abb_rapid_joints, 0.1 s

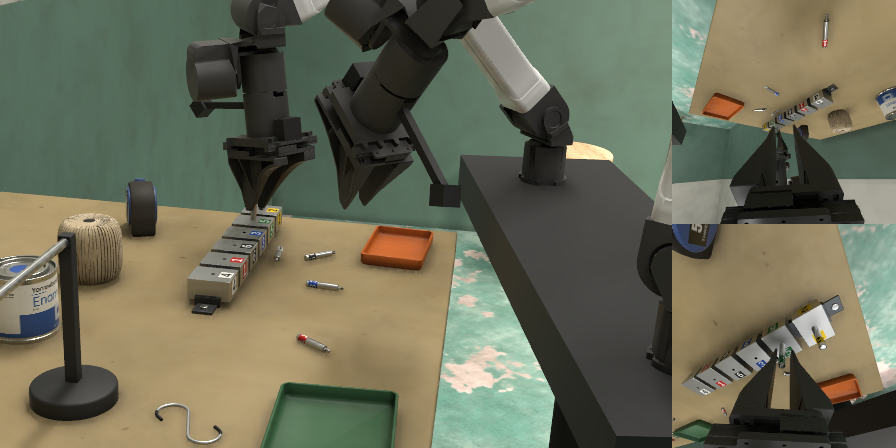R joints 21 42 72 69 81 -110, 479 -151 58, -12 12 -99, -75 -66 1, 18. L joints 29 -3 121 26 74 -21, 358 97 144, 36 -52 -77, 82 57 0, 24. Camera 419 1121 461, -4 -95 -32, -100 2 4
T_ROB_R: MoveAbsJ [21.3,42.4,72.3,69.2,80.8,-110.2], vmax, fine, tool0;
T_ROB_R: g_MoveTo 17.8;
T_ROB_L: MoveAbsJ [29.2,-3.4,120.9,26.2,74.0,-20.9], vmax, fine, tool0;
T_ROB_L: g_MoveTo 23.6;

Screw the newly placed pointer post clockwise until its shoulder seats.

T_ROB_R: MoveAbsJ [21.4,42.4,72.1,64.9,80.0,-87.3], vmax, fine, tool0;
T_ROB_R: g_MoveTo 0.0;
